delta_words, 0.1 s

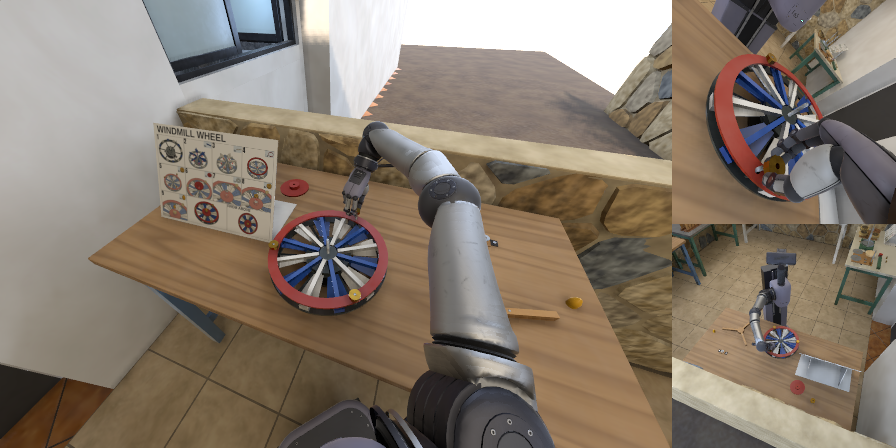R 57 430 472, 1 100 0, -59 1 -81, 17, tips 11 22 104, 19 52 105, 4 53 105, -9 36 47. Base. Head -26 46. Camera 540, 0 72 70, 100 0 0

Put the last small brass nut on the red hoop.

R right 3 down 4 near 1 tipnear 1 tipleft 1 close 15t500515495i499493498m500491496r500500500 B500500500 E500500
